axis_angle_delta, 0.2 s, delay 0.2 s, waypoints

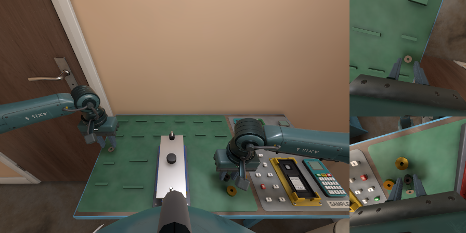R 340 -174 21, -1 0 -100, 0 100 0, 29. L 455 248 42, 0 0 -100, 0 100 0, 32. Base. Head 0 43. Camera 112 0 502, 73 0 -68, 0 -100 0

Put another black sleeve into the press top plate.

right position: 0.0 0.0 -0.2; rotation: -0.89 0.07 0.45 0.3; gripper: 1.3
left position: 0.0 -0.1 0.1; rotation: 0.78 0.56 0.29 0.3
base: 0.0 0.0 0.0
head: -0.7 0.0
